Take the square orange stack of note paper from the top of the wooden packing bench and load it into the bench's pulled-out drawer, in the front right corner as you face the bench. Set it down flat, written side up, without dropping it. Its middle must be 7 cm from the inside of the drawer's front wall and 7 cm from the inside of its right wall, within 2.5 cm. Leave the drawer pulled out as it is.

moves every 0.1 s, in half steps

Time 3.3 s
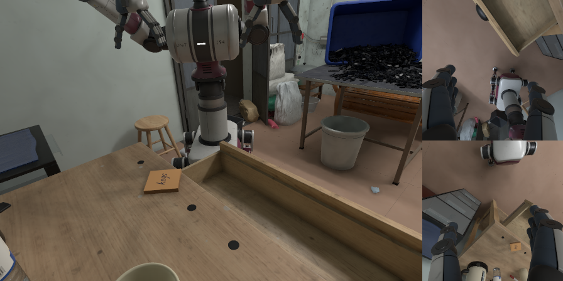C528 R442516462500600500599500489126t500425645i523574647m500574647r477574647e383466515 L541520431500600500401500510126t500576645i523426647m500426647r477426647e539445509

hold
Li500498499r500498499
Li500490495r500490495
Li500486493r500486493
Li500480489r500480489
Li500485491r500485491
Li500487491r500487491
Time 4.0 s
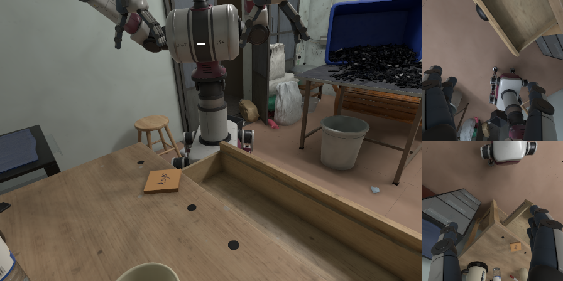C528 R442516462500600500599500489126t500425645i523574647m500574647r477574647e383466515 L541520431500600500401500510126t500576645i523407637m500426647r477407637e539445509

Li500491493r500491493
hold
Li500497497r500497497
L499502498
L492506491499502496500i500499499r500499499e500504493
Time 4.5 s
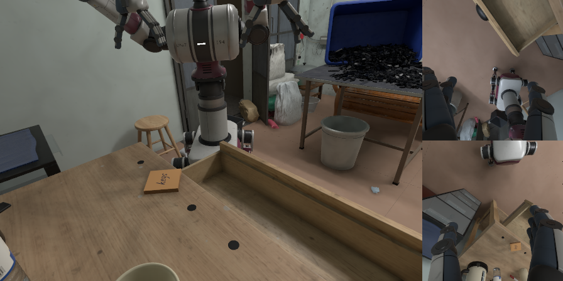C528 R442516462500600500599500489126t500425645i523574647m500574647r477574647e383466515 L541520431500600500401500510126t500576645i523399631m500426647r477399631e538445509

L477516477499508488500i500497497r500497497e496512479
L462526460497512481500e490522463
L444536444493516478500i500497497r500497497e484532451
L422540429486518478500i500497497r500497497e484540443
L401540419478520481500e485546441
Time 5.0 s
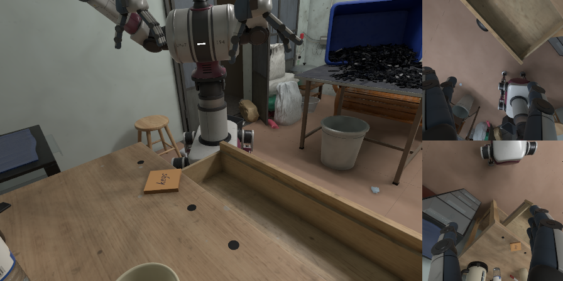C528 R442516462500600500599500489126t500425645i523574647m500574647r477574647e383466515 L529527419516598494404517521126t500576645i523400631m500426647r477400631e536452498

L381538414472520487500e483556434
L364534410466520496500e482564433
L354526410461514507500e481570438
L354514414459508518500e484570446
L366502421458502528500e490566452
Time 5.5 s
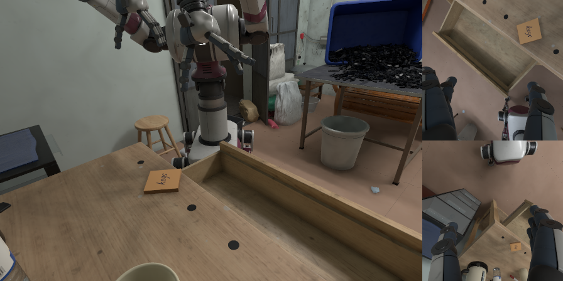C528 R442517462500600500599500489126t500425645i523574647m500574647r477574647e383466515 L494535395515592463407526527126t500576645i523400631m500426647r477400631e530470481

Re500500500 L386494429462496533500e493566457
L409490435468492535500e496562462
L434488440474488534500e496554472
L457490454480488528500e496542479
L474494464485490522500e498532482
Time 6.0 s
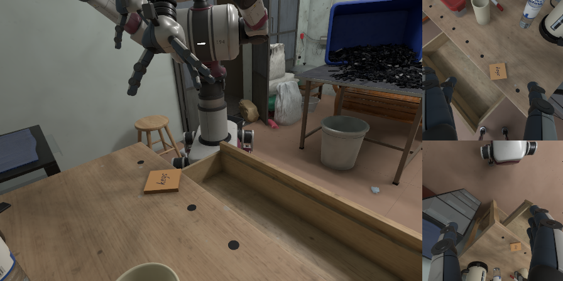C528 R442517462500600500599500489126t500425645i523574647m500574647r477574647e383466515 L472532379496581441401505515126t500576645i523400631m500426647r477400631e528486473

L487494477490494514500e503516491
L495498489e501508494
hold
hold
hold
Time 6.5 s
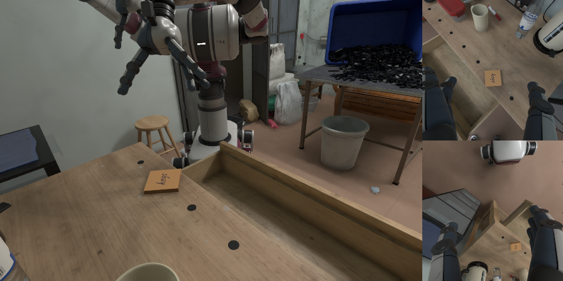C528 R442517462500600500599500489126t500425645i523574647m500574647r477574647e383466515 L470532376492578438401500512126t500576645i523400631m500426647r477400631e528488471

hold
R500504500 L500504500
R499516496e503502501 L499518498e494498502
R498530494503500501500e503510498 L499536496503500501500e490498499
R500544493e503520493 L499552496e491500497
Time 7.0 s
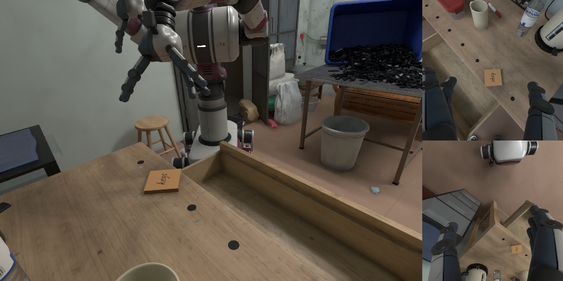C528 R442521461500600501599500489126t500425645i523574647m500574647r477574647e384466515 L470537375492578438401500512126t500576645i523400631m500426647r477400631e527488471

R500556493502500499500e500526493 L499562496503500501500e489502495
R499552496502500499500e496530493 L501554497502500499500e489502495
R500546500e492538488 L500548500502500499500e489506495
R500546500e483552478 L499548498e489506495
R500546500502500499500e473566467 L499546498e489508498
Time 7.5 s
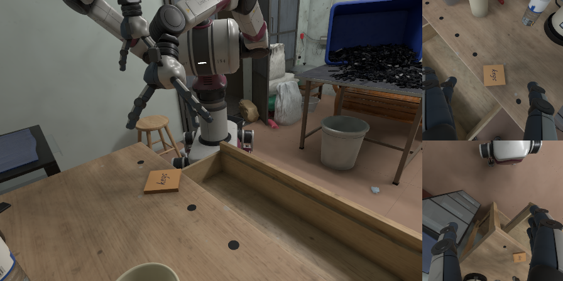C528 R442536460501600502599500490126t500425645i523574647m500574647r477574647e382476511 L470553374492579440401500512126t500576645i523400631m500426647r477400631e524490470

R500538500e473570463 L498538501e490508499
R500538500e471578457 L499538503e487508502
R501540502e472580454 L501538502e485512503
R500540500e475578454 L503538501e500516493
R499534503e480572458 L502534503e534528468
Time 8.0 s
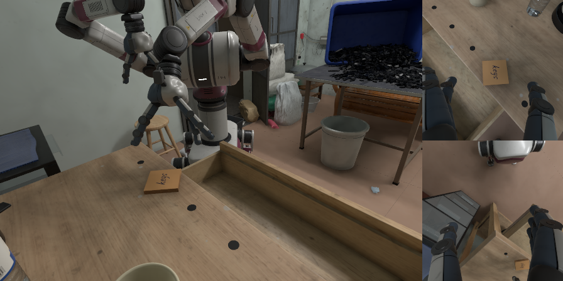C528 R441546460501600503599499489126t500425645i523574647m500574647r477574647e374497500 L470563375493579439401500512126t500576645i523400631m500426647r477400631e522492469

R501534504498500501500e481574457 L502532503e568544443
R501532504e482572459 L501526502498498501500e577554435
R501524504498500501500e490558466 L500512500496498501500e564550448
R500510507e495540477 L501496504e543536467
R500500507498500501500e498518489 L501492504497500499500e522516486
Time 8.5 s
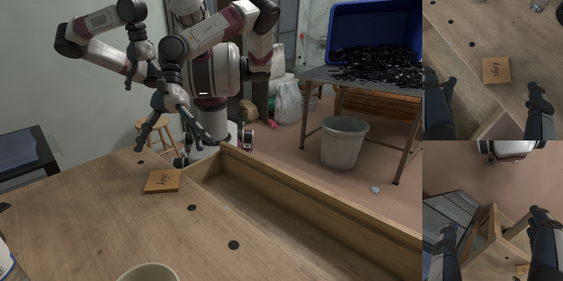C528 R442552461500600500599500489126t500425645i523574647m500574647r477574647e370513491 L470567376493578438401500512126t500576645i523399631m500426647r477399631e538503457

Le506502498
L499500503
hold
hold
R502502499 L495516482510496501500t500497500i500498498m500504500r500498498
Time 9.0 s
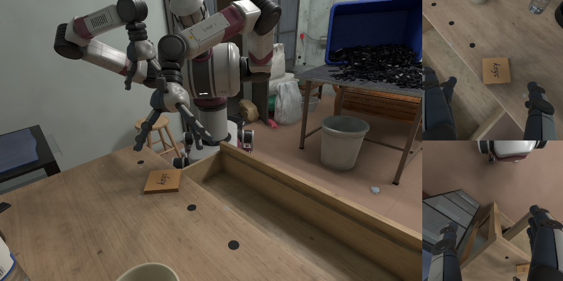C528 R442551462500600500599500489126t500425645i523574647m500574647r477574647e370513491 L470566376493578438401500511126t500575645i523399631m500426647r477399631e538504456

L490530466519492500500t500488500m500512500
L486550454525490498500m500512500
L485554455524488496500t500490499m500511499
L487546463521488498500t500492499m500504499
L490538473519490500500t500494500m500505500
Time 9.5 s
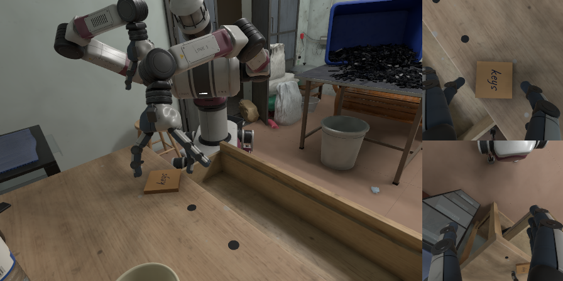C528 R442551462500600500599500489126t500425645i523574647m500574647r477574647e371513491 L467578366500589455400500501102t500561645i523400632m500441646r477400632e525521448

L495530482512494499500t500500501i500498498m500508501r500498498
L497520492506496498500t500489502i500500499m500527500r500500499
L501508497t500498500i500497497m500501500r500497497
Lt500496500m500501500
Lt500490499i500499499m500503500r500499499
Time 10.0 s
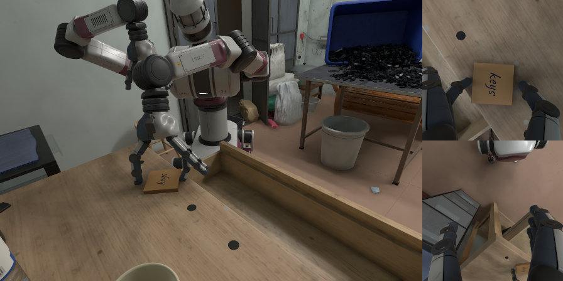C528 R442551462500600500599500489126t500425645i523574647m500574647r477574647e370513491 L466581364501591459400500499087t500558646i523401633m500453647r477401633e519529447

Lt500492500i500503503m500503501r500503503
Lt500494500i500505504m500500501r500505504
Lt500491500i500504503m500513499r500504503
L502508499t500491500i500504503m500515499r500504503
Lt500490500i500505503m500516498r500505503
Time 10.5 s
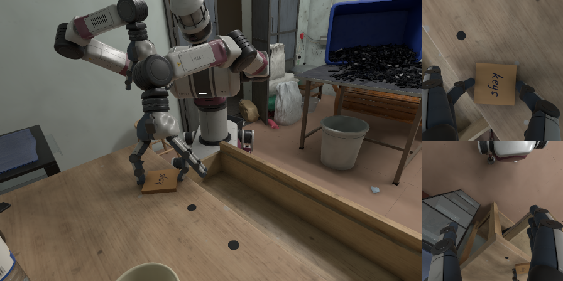C528 R442552462500600500599500489126t500425645i523574647m500574647r477574647e370513491 L467581364501591459400501499074t500552645i523407638m500461646r477408638e519529447

L502506499t500488500i500504503m500514499r500504503
Lt500487500i500503502r500503502
Li500504502m500513499r500504502
Lt500487499i500502501m500514498r500502501
Li500502501r500502501
Li500504502r500504502
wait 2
L501496502t500489500i500503502r500503502
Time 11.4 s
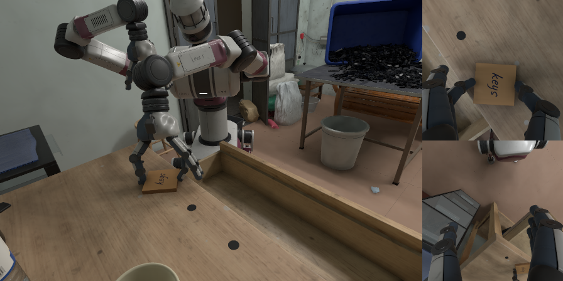C528 R442551462500600500599500489126t500425645i523574647m500574647r477574647e371513491 L466581364501591459400501499071t500550645i523417643m500461646r477417643e519529447

L501484504
L502466506
L501454512i500500499r500500499
L501456512
L499464510
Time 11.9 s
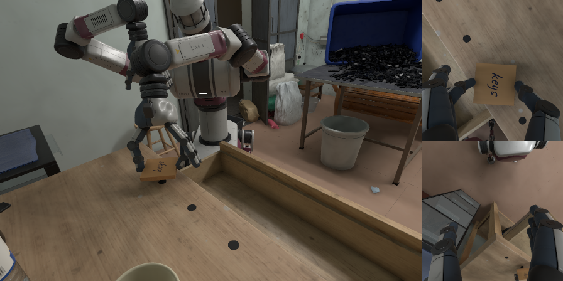C528 R442551462500600500599500489126t500425645i523574647m500574647r477574647e371513491 L467573367501591459400501499071t500549645i523419644m500461646r477419644e519524449

L501476504i500503501r500503501
L499486503
hold
hold
hold
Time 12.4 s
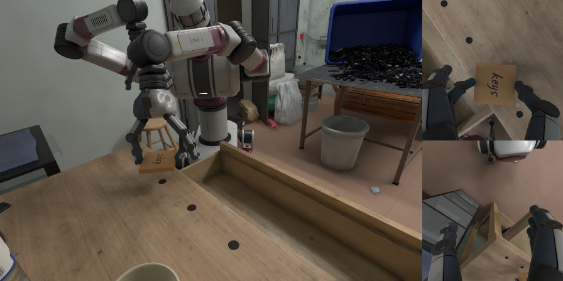C528 R442551462500600500599500489126t500425645i523574647m500574647r477574647e371513491 L467569367501591459400501499071t500549645i523422645m500461646r477422645e519523450

hold
L507500507500508500500
L515500516500516500500e555474492
L524500525501524502500e571466491
L529502529503528501500e573468495
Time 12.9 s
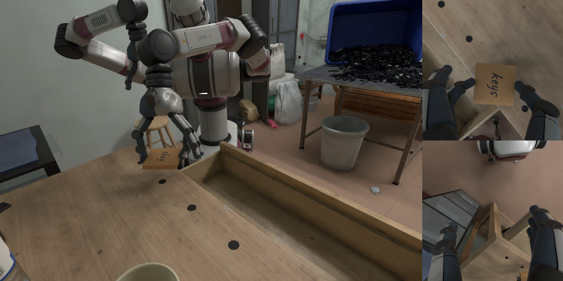C528 R442551462500600500599500489126t500425645i523574647m500574647r477574647e370513491 L469569370497591459400501509071t500549645i523422645m500461646r477422645e528518449

L531502532506532498500
L530500535509534499500
L529504533512534499500
L530508531512534497500
L531510532511534495500
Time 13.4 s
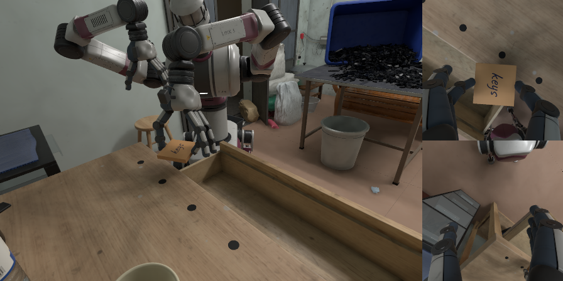C528 R442552462500600500599500489126t500425645i523574647m500574647r477574647e370513491 L477570379488594468408501539071t500549645i523422645m500461646r477422645e545514449

L529512533511534495500
L528516532511534495500
L527520530510534493500e536514493
L526522528510534493500e536518493
L526524528510534493500
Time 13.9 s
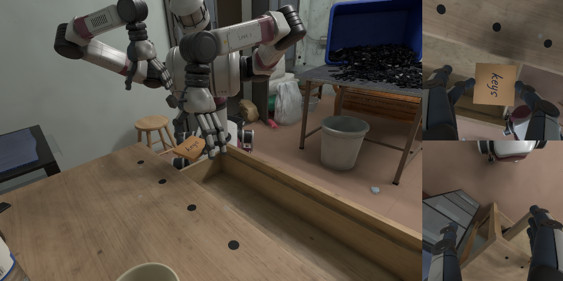C528 R442552462500600500599500489126t500425645i523574647m500574647r477574647e370513491 L484575388485597481424501565071t500549645i523422645m500461646r477422645e556516447

L525526527509534492500
L522528526508534490500
L519532526506534491500
L518534524506534491500
L519534521506534491500
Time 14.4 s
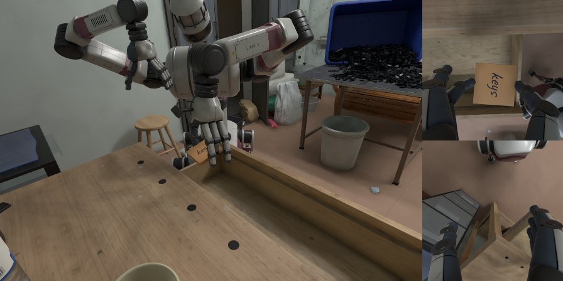C528 R442552462500600500599500489126t500425645i523574647m500574647r477574647e370513491 L490583395488599492449501586071t500549645i523422645m500461646r477422645e561519446

L518536519506534491500e509520492
L515540519505534489500e505524489
L514540517505532489500
L513542516505532489500
L512542514503534491500
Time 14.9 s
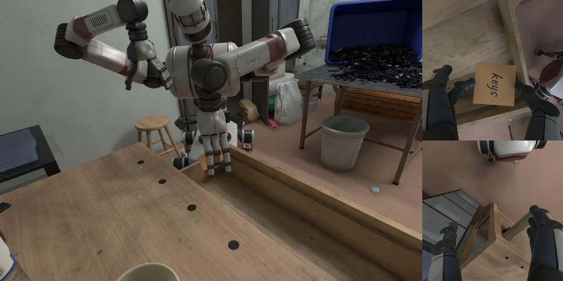C528 R442552462500600500599500489126t500425645i523574647m500574647r477574647e371513491 L494593400496600499477500597071t500549645i523422645m500461646r477422645e562524444

L509542513500534493500
L507544510499534496500
L506546508501532497500
L506548506500528500500e508528490
L504552502500518500500e508532490
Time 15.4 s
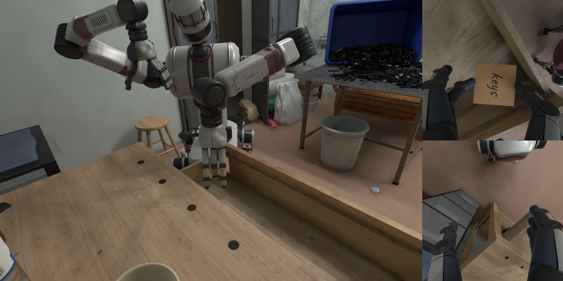C528 R442552462500600500599500489126t500425645i523574647m500574647r477574647e371513491 L496605402500600499507501600071t500549645i523422645m500461646r477422645e563529442

L502558503e501530490
L499552503e497524492
L500542500
L502532499
L504528499
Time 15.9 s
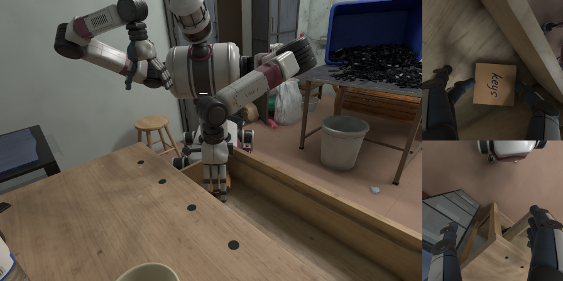C528 R442552462500600500599500489126t500425645i523574647m500574647r477574647e371513491 L497617403500600500510500599071t500549645i523422645m500461646r477422645e563536440

L504522499
L503518501
L501512502
hold
L500504500500500500500
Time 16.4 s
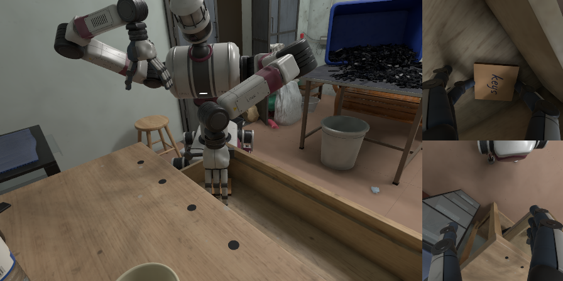C528 R442552462500600500599500489126t500425645i523574647m500574647r477574647e371513491 L497621403500600499510501599071t500549645i523422645m500461646r477422645e563537440

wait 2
L500502500t500495500m500508499
Lt500500499m500501500
Lt500502500m500499500
L502500499t500503500m500497500
Lt500503501m500496500
L500496500t500508501i500493497m500490500r500493497
L500482500t500512501i500485492m500483500r500485492
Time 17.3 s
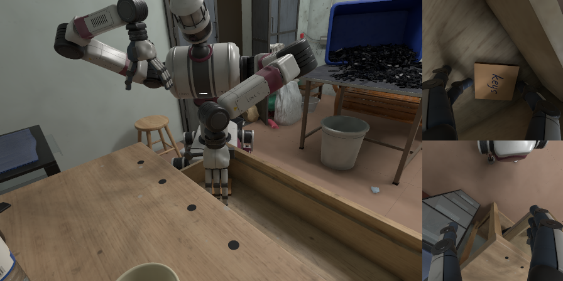C528 R442552462500600500599500489126t500425645i523574647m500574647r477574647e371513491 L497620403500600499510501599085t500556645i523418643m500453646r477418643e563537440

L500466500t500509500i500484490m500488500r500484490
L500446500t500503499i500487491m500494500r500487491e507480507
L498430501t500498499i500489492r500489492
L500416500t500495499
L499406498t500495500i500495496r500495496
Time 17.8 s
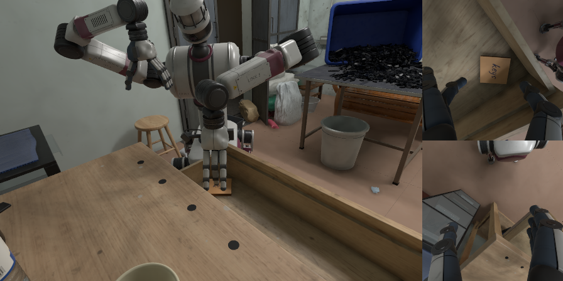C528 R442552462500600500599500489126t500425645i523574647m500574647r477574647e371513491 L497603403500600499510501599097t500559645i523399631m500444646r477399631e564530442

L500400500m500501500e501460516
L500402500i500499499r500499499e501464516
R500500500 L500414500i500498498r500498498e497468514
L500432500
L500460500
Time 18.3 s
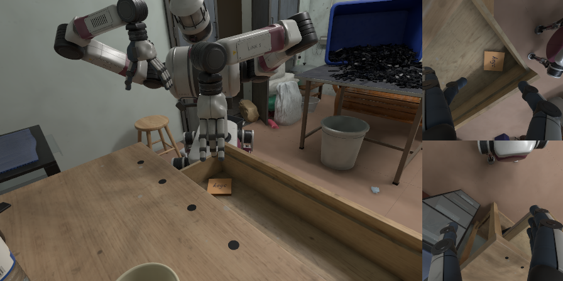C528 R442552462500600500599500489126t500425645i523574647m500574647r477574647e370513491 L497581403500600499510501599095t500557645i523400631m500445646r477400631e564520446

Li500497497r500497497
hold
hold
hold
hold
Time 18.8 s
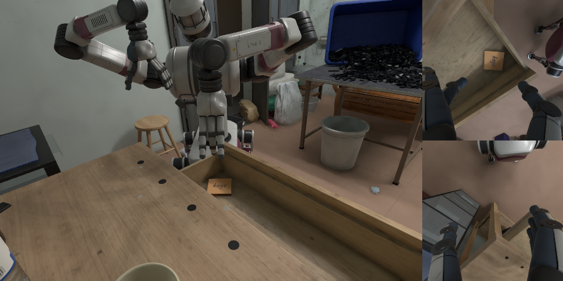C528 R442551462500600500599500489126t500425645i523574647m500574647r477574647e371513491 L497580403500600499510501599095t500557645i523399631m500445646r477399631e564519447

hold
hold
hold
hold
hold
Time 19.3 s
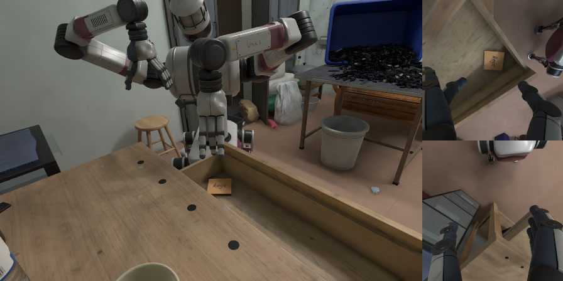C528 R442551462500600500599500489126t500425645i523574647m500574647r477574647e371513491 L497580403500600499510501599095t500557645i523399631m500445646r477399631e564519447

done
